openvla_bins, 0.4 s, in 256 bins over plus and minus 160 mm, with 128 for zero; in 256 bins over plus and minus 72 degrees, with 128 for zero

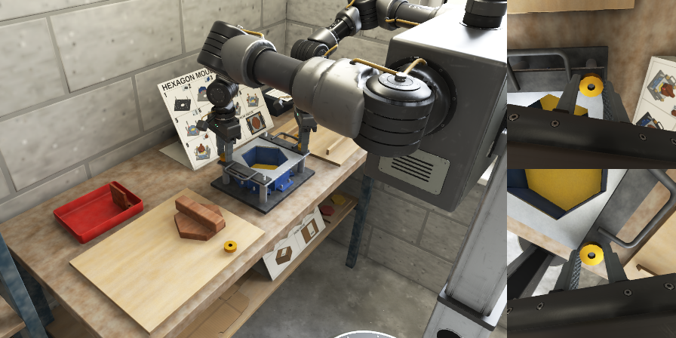R 156 -78 1295, -1 82 57, -11 -56 82, 32. L -87 -44 1240, -1 82 57, -59 -46 66, 33. Camera 786, 1 -82 -57

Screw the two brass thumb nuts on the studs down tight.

128 128 128 127 194 174 0 128 128 128 127 194 174 1
